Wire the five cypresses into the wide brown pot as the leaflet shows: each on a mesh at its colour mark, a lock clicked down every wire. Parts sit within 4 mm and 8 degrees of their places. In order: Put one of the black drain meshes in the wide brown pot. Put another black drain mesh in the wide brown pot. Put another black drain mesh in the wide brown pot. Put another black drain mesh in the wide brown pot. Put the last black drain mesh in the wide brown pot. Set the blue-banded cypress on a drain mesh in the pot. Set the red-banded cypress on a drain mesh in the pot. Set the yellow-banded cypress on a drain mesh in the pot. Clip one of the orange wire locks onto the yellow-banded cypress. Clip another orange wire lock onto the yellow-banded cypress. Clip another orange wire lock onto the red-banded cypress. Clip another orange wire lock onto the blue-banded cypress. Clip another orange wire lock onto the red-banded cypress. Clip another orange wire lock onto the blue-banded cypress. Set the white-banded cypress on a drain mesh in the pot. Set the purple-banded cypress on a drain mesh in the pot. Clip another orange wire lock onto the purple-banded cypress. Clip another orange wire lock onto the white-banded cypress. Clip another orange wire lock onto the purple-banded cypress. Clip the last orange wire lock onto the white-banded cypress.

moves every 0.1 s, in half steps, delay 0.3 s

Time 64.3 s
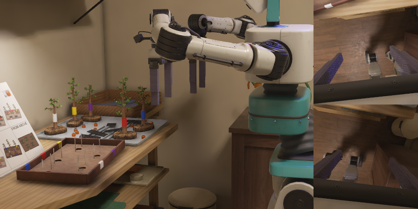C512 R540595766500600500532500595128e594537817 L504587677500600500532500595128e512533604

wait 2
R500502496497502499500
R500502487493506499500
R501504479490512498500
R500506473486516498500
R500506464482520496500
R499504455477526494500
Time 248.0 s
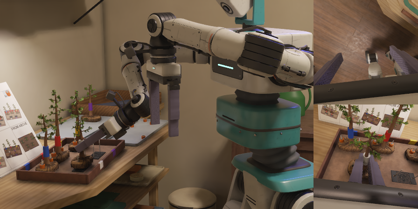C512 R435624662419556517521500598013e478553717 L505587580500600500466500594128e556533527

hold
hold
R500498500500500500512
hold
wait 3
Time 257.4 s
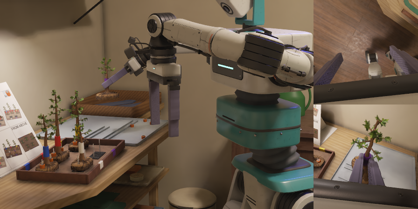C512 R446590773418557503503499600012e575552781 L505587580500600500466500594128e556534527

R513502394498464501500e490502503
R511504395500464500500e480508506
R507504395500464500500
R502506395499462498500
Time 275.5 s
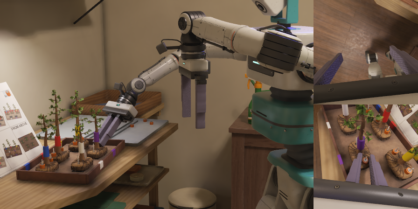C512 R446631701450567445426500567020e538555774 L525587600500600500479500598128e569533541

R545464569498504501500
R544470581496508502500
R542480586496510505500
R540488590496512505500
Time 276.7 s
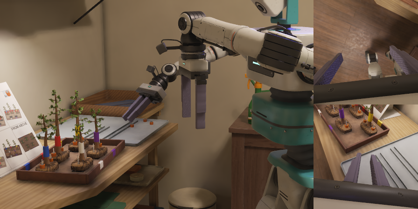C512 R470620751435560453441500581025e581552795 L525587600500600500479500598128e569534540

R535494594498512505500
R535496594498512505500
R535496594497512504500
R535496594497512504500
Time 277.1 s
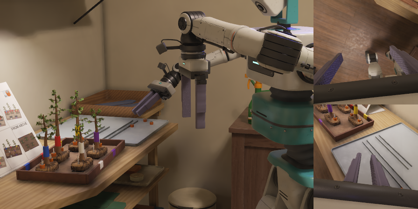C512 R478618772429557458449500586025e595555795 L525587600500600500479500598128e569534540

R536496596498512505500
R536498596498512505500e522538491
R532504592497510504500e511542490
R518522578499508503500e492542493
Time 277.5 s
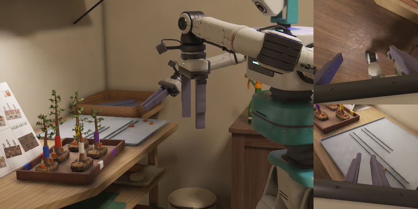C512 R486617793424553463457500590025e605559794 L525587600500600500479500598128e569534540

R504538561e474534498
R494538532500502500500e473534496
R488532508500502500500e480526497
R493520499e492516497
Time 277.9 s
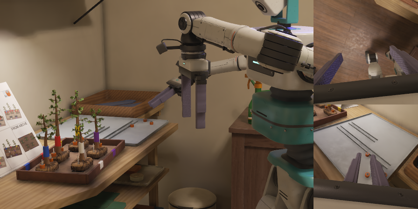C512 R492620812420550468463500593025e607568792 L525587600500600500479500598128e569534540

R497506499
hold
hold
R503508501
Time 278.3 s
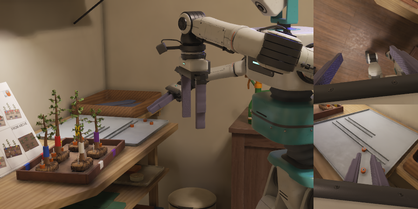C512 R490626814419550468464500593025e602573791 L525587600500600500479500598128e569534540

R503518501e497516495
R503530501e494532489
R501540502e489538488
R501542502e487534489
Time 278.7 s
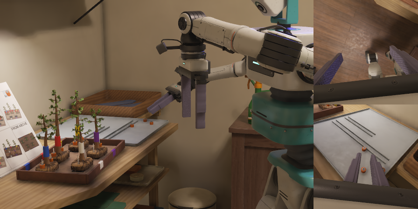C512 R490627814419550469464500593025e602574791 L525587600500600500479500598128e569534541

R502534499e490528489
R502522499e494520492
R501512502e495512496
hold
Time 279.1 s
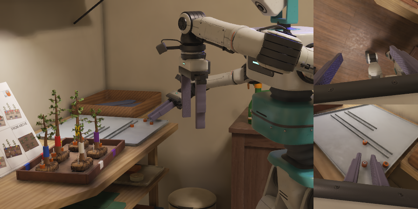C512 R491635815419550468464500593025e600581789 L525587600500600500479500598128e569534541

hold
R500500500500500500475
hold
hold
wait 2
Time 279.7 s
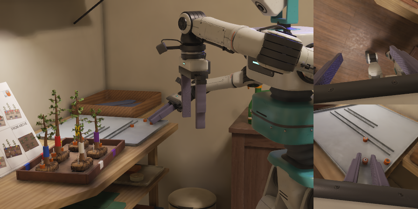C512 R491637815419550469464500593025e599584787 L525587600500600500479500598128e569534541

hold
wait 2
R482490505501498497500
R464480509502498495500
R459480512503496492500
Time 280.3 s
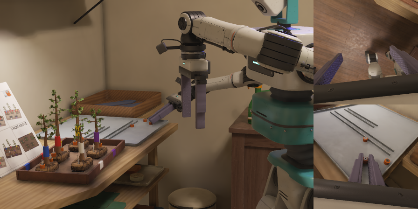C512 R491637815419550469464500593014e599584787 L525587600500600500479500598128e569534541

R463486512504496491500
R466484513506496490500e448488504
R478486509505494488500e451512492
R523492497506492486500e501518493
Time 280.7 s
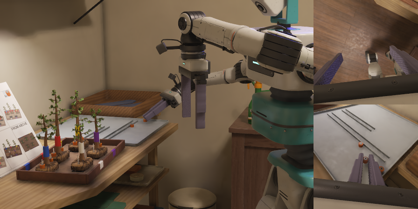C512 R484634817422554467461500592014e592581789 L525587600500600500479500598128e569534541

R570498487508492485500e558508499
R574498486505494488500e564506498
R551498489503496492500e543508496
R524500494e521504498
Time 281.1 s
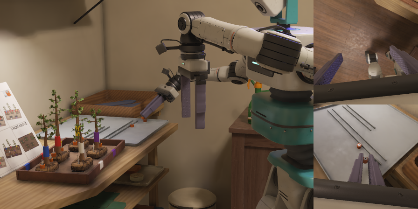C512 R485632817430563467457500590014e585581789 L525587600500600500479500598128e569534541

hold
hold
R499500498
hold
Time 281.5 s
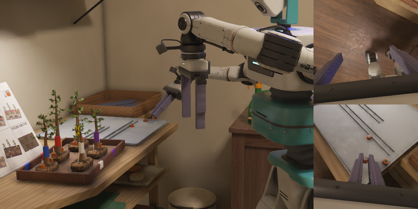C512 R494631816434567467455500589014e595582789 L525587600500600500479500598128e569534541

L500498500
R500490500e500490500 L500490500e500488500
R500474500e500472500 L500474500e500472500
R500460500e500460500 L500462500e500460500
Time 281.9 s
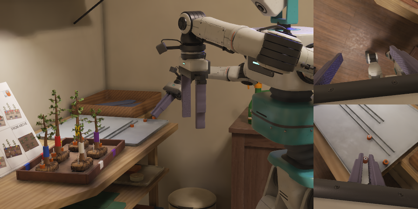C512 R494631815434567466455500589014e595582789 L525587600500600500479500598128e569534541

R500458500e500460500 L500460500e500460500
R500468500e500466500 L500468500e500466500
R500484500e499480498 L500482500e500480500
hold
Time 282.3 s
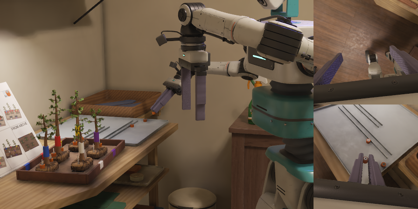C512 R494625815434567466455500589014e595577789 L525581600500600500479500598128e569528541

R500500500
hold
hold
B501500502
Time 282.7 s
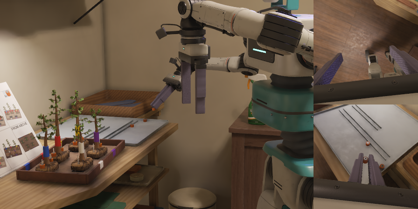C512 R494622815434567466455500589014e595572789 L525577600500600500479500598128e569523541

B502500511
B504500527
R497498499 L501500497 B506500543
R496498497 B507500555
R498500496 B508501562
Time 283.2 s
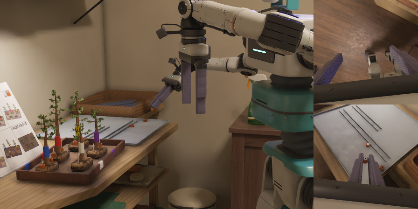C512 R492622814434567465453500588014e593572788 L525577598500600500478500597128e570524540

R499500498 B509501566
B509501565
B508500560
B506500551
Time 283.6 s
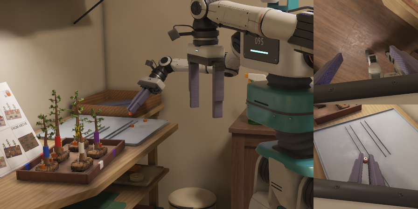C512 R466621791441567455440500580014e570572782 L534577584500600500462500593128e588524533

B505500538
R502500504 B503500521
R502500504
R503500505 L499500503
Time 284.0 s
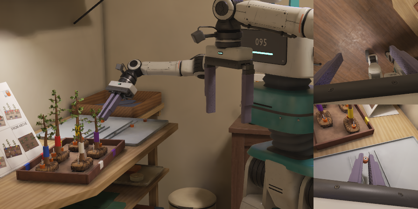C512 R441621760450567445426500567014e545572771 L546577569500600500446500584128e609524529

hold
hold
R499500498
hold
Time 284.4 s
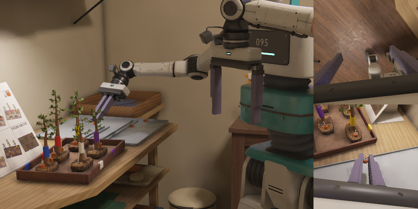C512 R437621754452567443424500565014e540572768 L549577566500600500443500582128e613524529

hold
R514486479500502500500
R529470456498506501500
R539462441496512502500
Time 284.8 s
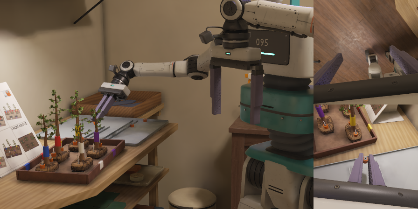C512 R437621754452567443424500565014e541572768 L549577566500600500443500582128e613524529

R543456431496516505500
R544454423496520505500e580516502
R542454420494520505500e570508500
R538460417494520505500e560474512
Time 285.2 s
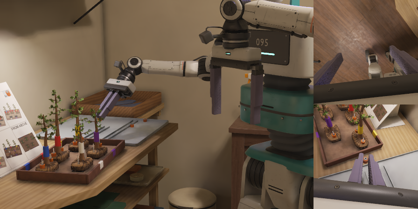C512 R444615744447566447429500570014e551574770 L549577566500600500443500582128e612524529

R535466415496522505500e546440524
R532472409496522505500e524434524
R528480402494520505500e504470512
R518490400494520505500e478504500
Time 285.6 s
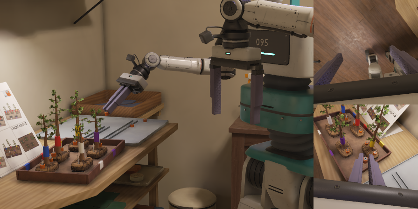C512 R453606726436562455442499581014e568573771 L549577566500600500443500582128e612524529

R509496403494522505500e450518494
R499508406496524505500e417520491
R491516412498524505500e384504490
R485516436498518505500e375458493
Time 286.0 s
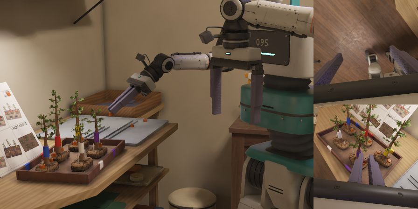C512 R458602705427558464456500590014e569566774 L549577566500600500443500582128e613524529

R483514459498514505500e370404493
R486518464499510503500e365388475
R489518461498510501500e372408453
R482520460496512502500
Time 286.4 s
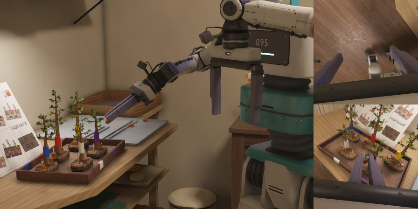C512 R456605688420554475470499595014e546565772 L549577566500600500443500582128e613524529

R469528457497514504500e372436400
R462536452500516504500e384466384 Le500500500
R456540453499512503500e417502401
R449546459498508501500e451526431 Le500498500
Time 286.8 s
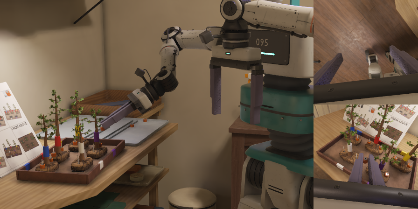C512 R452610680417552481478500598014e517544763 L549577566500600500443500582128e613524529

R450536474e478532462
R462522488e495522491
R478508496e502510504
R491502500e502502504
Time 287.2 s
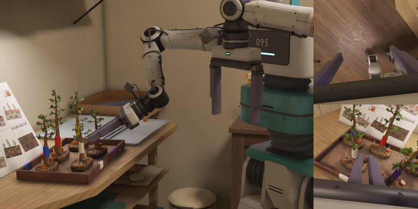C512 R442619670414550489487500599014e498542741 L549577566500600500443500582128e613523529

Re501500502
hold
hold
hold
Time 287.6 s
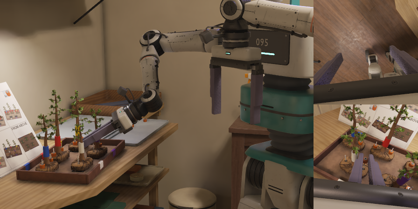C512 R437621669414550488487500599014e497545739 L549577566500600500443500582128e613523529

hold
R501500502
hold
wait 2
R502504499
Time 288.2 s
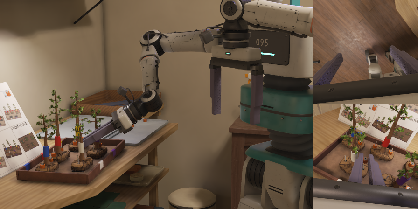C512 R437621669414550488487500599014e497545740 L549577566500600500443500582128e613523529

R501508497e500508500
R501516497e500518496
R502524499e499520494
R503536501e496518488
R503554501e494518483
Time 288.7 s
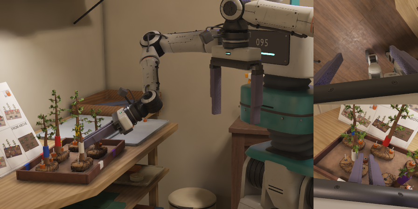C512 R438622669414550488487500599014e497546740 L549577566500600500443500582128e613523529

R507566501
R503552501
R505562502
R507566501
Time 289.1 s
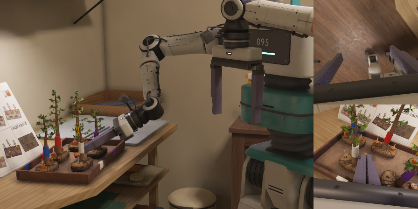C512 R438626669413547489488500599002e496550737 L549577566500600500443500582128e613523529

R507566501
R505560502
R505548502
R504538500
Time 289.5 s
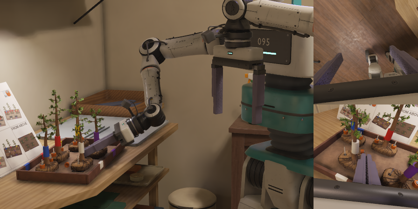C512 R438630669411544490488500599002e496553735 L550577566499600500443500582128e613523529

R503522501
R502506499
R500498500e500482504
R500494500e499484503
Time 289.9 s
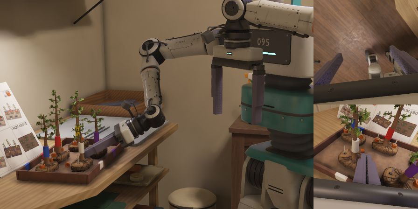C512 R438630669412545489487500599002e496553735 L549577566500600500443500582128e613523529

hold
hold
R500500500
R503508501
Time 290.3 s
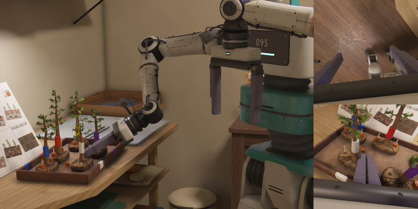C512 R438630669414550488486500599002e496551736 L549577566500600500443500582128e613524529

R504518500
R507528501
R507530501
hold
R505518502
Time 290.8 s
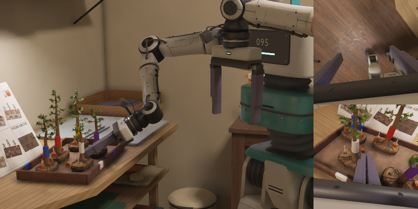C512 R438630669414549489487500599002e496551736 L549577566500600500443500582128e613523529

R505504502
R503486501
R503470501
R500462500
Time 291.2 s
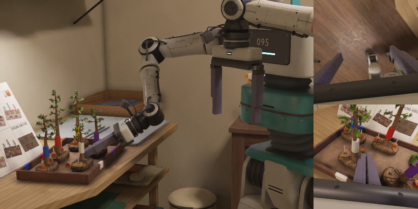C512 R438630669413547489487500599002e496552736 L549577566500600500443500582128e613523529

R496460497
hold
hold
hold
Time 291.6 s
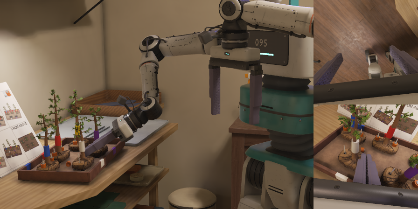C512 R438629670417554488487501599002e497549739 L548577566500600500443500582128e613523529

hold
R501488497
R504496498
R504508498
R504518500e492506484
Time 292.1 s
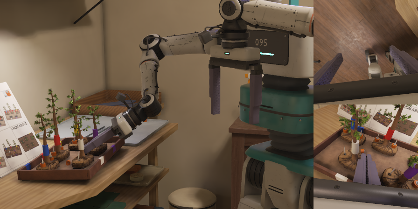C512 R438627669416553488487502599002e498549740 L548577566500600500443500582128e613523529

R505524502
R506528503
R506542503
R509554504
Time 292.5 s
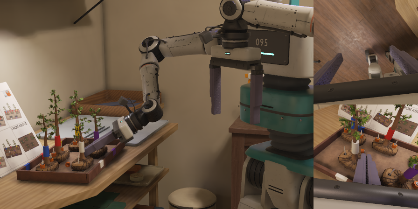C512 R438629669414549488486500599002e496551737 L549577566500600500443500582128e613523529

R509558504
R509560504
R509552504
R509540504
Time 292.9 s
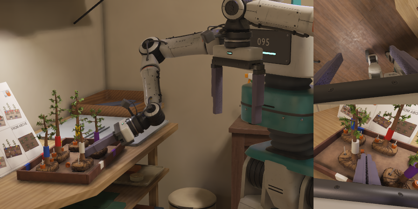C512 R438630669412545489487500599002e496552735 L550577566499600500443500582128e613523529

R506524503
R506506503
R504488503
R502474504
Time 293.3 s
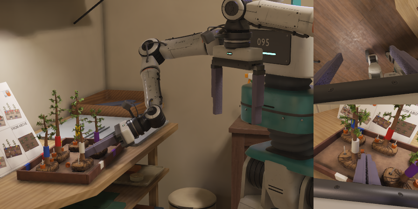C512 R438630669411544489487500599002e496553735 L549577566500600500443500582128e613524529

R501466502e504480512
R501468502
hold
hold
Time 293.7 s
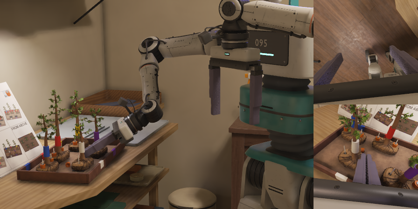C512 R438629669415552488486501599002e497550738 L548577566500600500443500582128e613524529

hold
R501488497
R501492497
R501496497
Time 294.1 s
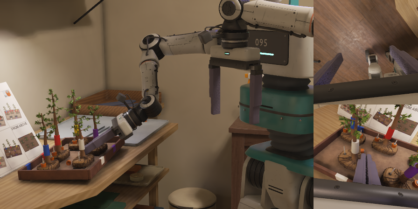C512 R438627670416553488487502599002e497549739 L548577566500600500443500582128e613523529

R501500497
R501502497
R502504499
R501502502
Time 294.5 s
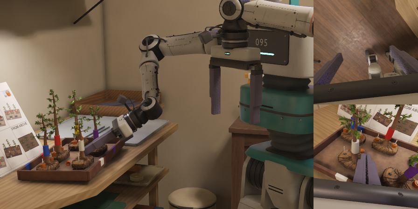C512 R438628669415551488487501599002e497549738 L549577566500600500443500582128e613523529

R501500502
hold
R501498502500502500518
hold
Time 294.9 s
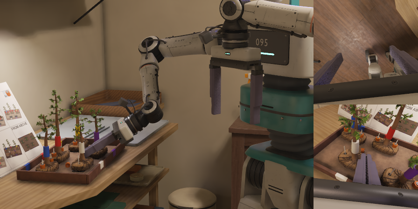C512 R438630669414550488486500599002e496551737 L549577566500600500443500582128e613523529

R501498502500500500500
hold
R506508503
R503498501
R503484501
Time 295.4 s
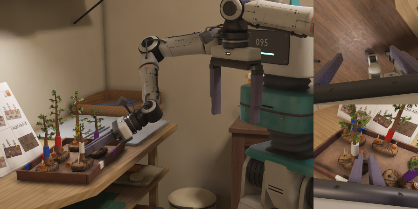C512 R437628669414549489487500599021e496551737 L549577566500600500443500582128e613523529

R503472501
R501468502
R500470500
R500476500
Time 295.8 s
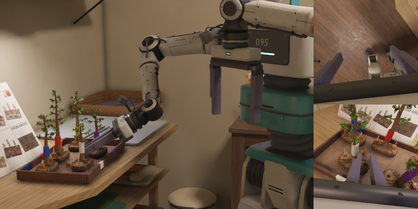C512 R438627669414550488487500599020e497550738 L549577566500600500443500582128e613523529

R500488500
R500496500
hold
hold
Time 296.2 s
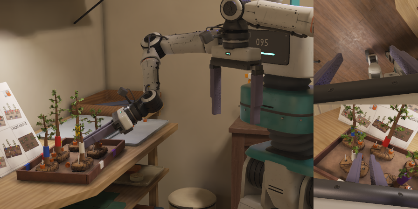C512 R438621669414550488487500599020e498548741 L549577566500600500443500582128e613523529

R525500496499506498500e490498480
R551500489501514497500
R560500485500524496500
R559502488501534493500
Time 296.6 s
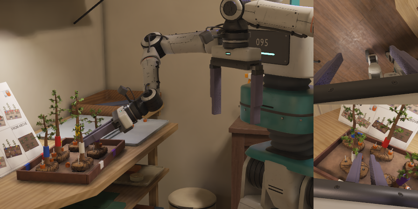C512 R438620669414550489488500599020e498547741 L549577566500600500443500582128e613523529

R559500488500536491500
R560498485500536491500
R557496480499538494500
R555496476499538494500e486522408
